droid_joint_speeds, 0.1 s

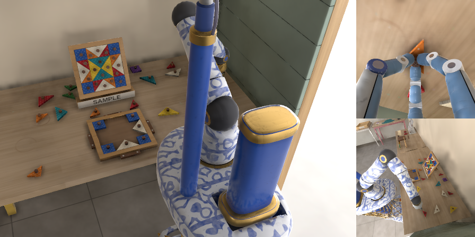R joints -6 52 -42 114 57 39 -72, 429 -192 33, -1 2 -100, 100 -3 -1, 8, tips 0 -11 146, 10 6 146, -12 7 147. Torso joints 577. Base. Camera -702 492 1107, 68 -31 -67, -38 -92 4

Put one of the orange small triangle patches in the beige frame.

[-0.13, -0.22, -0.12, 0.11, -0.18, 0.06, 0.05, 1.00, 0.000, 0.000, 0.000, 0.000, 0.000, 0.000, 0.000, 0.000, 0.000, 0.000, 0.000, 0.000, 0.00]
